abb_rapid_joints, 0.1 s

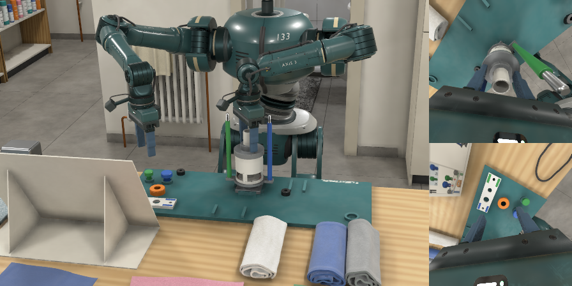R joints 115 44 -120 88 -71 79 -92, 512 -266 165, 0 1 -100, -77 -64 -1, 66. L joints 109 14 -106 95 107 -77 20, 428 4 155, 0 0 -100, -83 -55 0, 56. Torso joints 414. Base. Camera 2061 303 886, -89 -22 -40, -22 98 -4
T_ROB_R: MoveAbsJ [115.5,44.3,-119.9,88.4,-71.3,79.2,-91.9], vmax, fine, tool0;
T_ROB_R: g_MoveTo 66.4;
T_ROB_L: MoveAbsJ [108.6,14.4,-106.1,95.4,107.2,-77.3,20.0], vmax, fine, tool0;
T_ROB_L: g_MoveTo 56.3;
Set_torso [414.0];
Set_base [0.0,0.0,0.0];

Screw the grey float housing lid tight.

T_ROB_L: MoveAbsJ [110.3,13.8,-108.0,95.4,108.7,-75.8,39.3], vmax, fine, tool0;
T_ROB_L: g_MoveTo 16.3;
Set_base [-0.2,0.1,0.0];
